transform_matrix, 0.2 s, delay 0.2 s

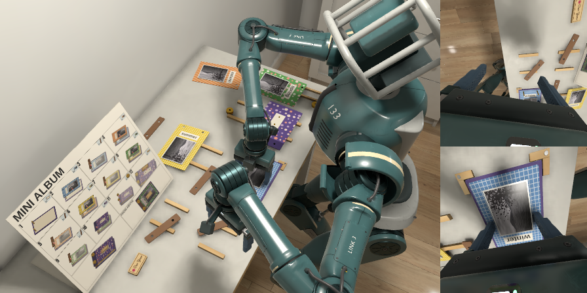R 306 38 18, 0 0 -100, -95 30 0, 84. L 331 330 185, -1 0 -100, 80 -60 -1, 110. Base. Camera 253 857 1149, 12 -62 -77, -98 -18 0
right matrix: -0.302 -0.953 -0.001 0.306 -0.953 0.302 -0.003 0.038 0.003 0.000 -1.000 0.018; gripper: 0.084
left matrix: 0.600 0.800 -0.011 0.331 0.800 -0.600 0.005 0.330 -0.003 -0.012 -1.000 0.185; gripper: 0.110
base: 0.000 0.000 0.000

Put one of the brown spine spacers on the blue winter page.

right matrix: -0.302 -0.953 0.000 0.307 -0.953 0.302 -0.002 0.038 0.002 -0.001 -1.000 0.032
